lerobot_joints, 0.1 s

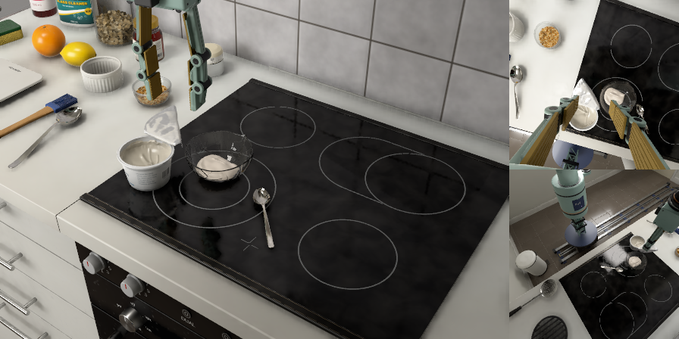R joints -2 42 86 -1 53 -7, 891 29 1059, -1 -2 -100, 17 -99 1, 74. Torso joints 164. Camera 201 -635 1606, 65 47 -60, 58 -81 -1
{"j1.pos": -2.3, "j2.pos": 41.6, "j3.pos": 85.9, "j4.pos": -1.1, "j5.pos": 53.2, "j6.pos": -6.7, "grip.pos": 42, "t1.pos": 164.4}

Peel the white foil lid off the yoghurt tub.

{"j1.pos": -3.9, "j2.pos": 43.5, "j3.pos": 85.0, "j4.pos": -0.3, "j5.pos": 51.3, "j6.pos": -6.0, "grip.pos": 42, "t1.pos": 164.4}
